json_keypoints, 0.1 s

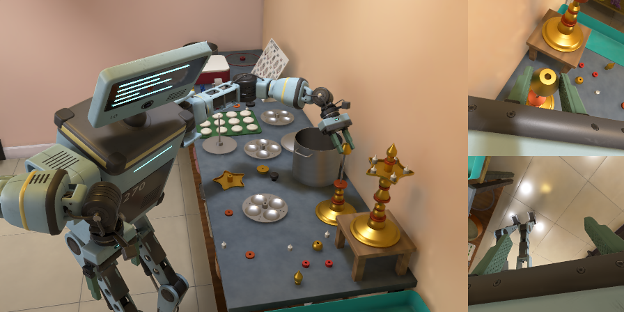R 373 -374 383, 0 0 -100, 0 -100 0, 110. L 560 563 304, 67 -37 -64, -49 -87 -2, 39. Base. Camera 994 -837 1169, -46 71 -54, 84 55 0
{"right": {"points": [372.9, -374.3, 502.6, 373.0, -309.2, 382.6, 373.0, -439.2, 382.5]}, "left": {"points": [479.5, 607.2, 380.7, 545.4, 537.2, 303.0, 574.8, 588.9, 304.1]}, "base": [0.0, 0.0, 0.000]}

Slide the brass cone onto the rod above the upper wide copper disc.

{"right": {"points": [372.7, -374.3, 502.6, 372.8, -309.2, 382.7, 372.8, -439.2, 382.6]}, "left": {"points": [477.9, 608.0, 374.9, 546.1, 542.4, 297.1, 570.7, 585.7, 298.1]}, "base": [-0.1, 0.1, 0.000]}
